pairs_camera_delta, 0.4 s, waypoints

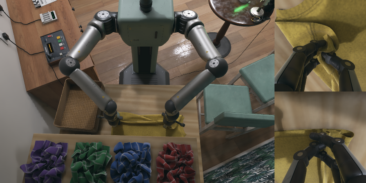R -143 201 1257, 2 35 94, 2 -94 35, 0, tips 0 6 140, 23 -13 140, 0 17 152, -23 -14 140. L 201 202 1248, 5 35 94, -55 79 -26, 0, tips 0 11 145, 23 4 145, 0 -7 149, -23 3 145. Base. Camera 2008, -3 -38 -93

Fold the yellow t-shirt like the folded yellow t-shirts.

R: position x=-1 y=-1 z=+1 rotation rx=+0.1 ry=+0.0 rz=+0.0 thumb thumb_x=+0 thumb_y=+16 thumb_z=-12 index index_x=+0 index_y=+1 index_z=+0 middle middle_x=+0 middle_y=-33 middle_z=-15 ring ring_x=+0 ring_y=+0 ring_z=+0 | L: position x=+2 y=-5 z=+4 grip=-1 thumb thumb_x=+0 thumb_y=-10 thumb_z=-4 index index_x=+0 index_y=+0 index_z=+0 middle middle_x=+0 middle_y=+12 middle_z=-5 ring ring_x=+0 ring_y=+1 ring_z=+0
